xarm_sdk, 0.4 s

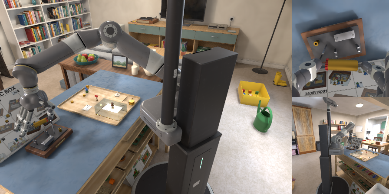R 370 621 952, 3 7 -100, -36 93 5, 83, tips 0 -52 176, 30 102 174, 0 55 178, -30 102 174. Base. Camera -539 561 1566, 72 -45 -54, -53 -85 0
arm.set_servo_cartesian([369.9, 620.7, 952.0, 177.0, 3.0, -159.0])
arm.set_gripper_position(462)
arm.move_thumb(0.0, -51.5, 175.9)
arm.move_index(30.3, 102.1, 173.9)
arm.move_middle(0.0, 54.5, 177.9)
arm.move_ring(-30.3, 101.6, 174.2)
base.move(0.0, 0.0, 0.0)

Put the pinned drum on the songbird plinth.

arm.set_servo_cartesian([364.6, 651.3, 901.9, 179.6, 1.0, -143.5])
arm.set_gripper_position(381)
arm.move_thumb(0.0, -41.6, 175.0)
arm.move_index(30.3, 108.2, 169.7)
arm.move_middle(0.0, 39.2, 176.7)
arm.move_ring(-30.3, 107.6, 169.8)
